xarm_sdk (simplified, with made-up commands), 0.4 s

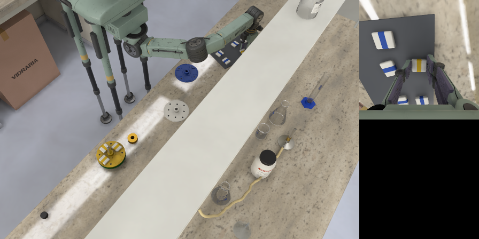R 642 442 926, 0 0 -100, 95 -33 0, 35. Base. Camera 1168 -765 2219, -33 40 -86, 75 66 2
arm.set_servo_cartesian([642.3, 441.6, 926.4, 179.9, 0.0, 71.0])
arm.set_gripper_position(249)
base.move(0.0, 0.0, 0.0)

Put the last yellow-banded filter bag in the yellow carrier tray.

arm.set_servo_cartesian([642.3, 437.8, 952.8, 180.0, 0.0, 71.0])
arm.set_gripper_position(236)
